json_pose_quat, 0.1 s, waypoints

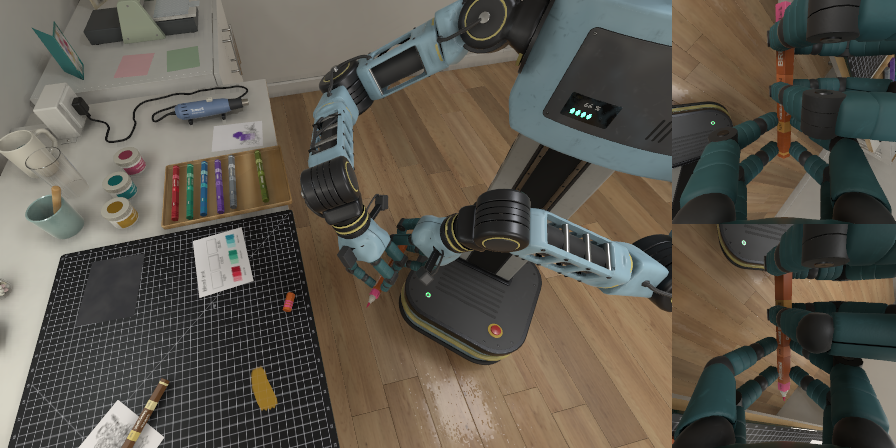R 432 -214 828, -2 47 -88, -1 88 47, 11, tips 19 -14 129, 19 13 129, -19 13 129, -19 -13 129. L 363 -208 828, -1 -53 -85, 1 -85 53, 8, tips 19 12 130, 19 -12 130, -19 -12 130, -19 12 131. Camera 691 -136 1378, -47 -32 -82, -54 84 -2
{"right": {"position": [0.432, -0.214, 0.828], "rotation": [0.008, 0.005, -0.970, -0.241], "gripper": 0.011, "thumb": [0.019, -0.014, 0.129], "index": [0.019, 0.013, 0.129], "middle": [-0.019, 0.013, 0.129], "ring": [-0.019, -0.013, 0.129]}, "left": {"position": [0.363, -0.208, 0.828], "rotation": [0.278, 0.961, 0.005, -0.006], "gripper": 0.008, "thumb": [0.019, 0.012, 0.130], "index": [0.019, -0.012, 0.130], "middle": [-0.019, -0.012, 0.130], "ring": [-0.019, 0.012, 0.131]}}

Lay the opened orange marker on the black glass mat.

{"right": {"rotation": [0.008, 0.006, -0.970, -0.241], "gripper": 0.000, "thumb": [0.019, -0.012, 0.128], "index": [0.019, 0.004, 0.126], "middle": [-0.019, 0.005, 0.126], "ring": [-0.019, -0.004, 0.126]}, "left": {"position": [0.364, -0.207, 0.827], "rotation": [0.279, 0.960, 0.005, -0.004], "gripper": 0.017, "thumb": [0.019, 0.018, 0.130], "index": [0.019, -0.018, 0.131], "middle": [-0.019, -0.018, 0.131], "ring": [-0.019, 0.018, 0.131]}}
